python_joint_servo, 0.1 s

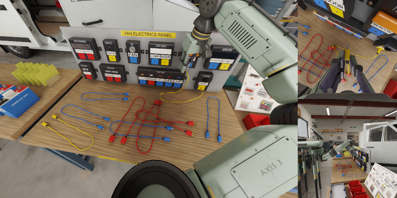R joints 65 108 -64 95 109 -98 11, 730 -88 264, 24 12 -96, 44 -90 -1, 13. Torso joints 601. Base. Head 8 46. Camera 236 11 531, 69 10 -72, 15 -99 0
arm.servo_j([1.142, 1.892, -1.113, 1.650, 1.910, -1.708, 0.197])
arm.gripper.move(0.013)
torso.move(0.601)
base.move(0.000, 0.000, 0.000)
head.move(0.146, 0.802)

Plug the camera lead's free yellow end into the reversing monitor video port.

arm.servo_j([1.233, 1.883, -1.125, 1.623, 1.877, -1.713, 0.204])
arm.gripper.move(0.000)
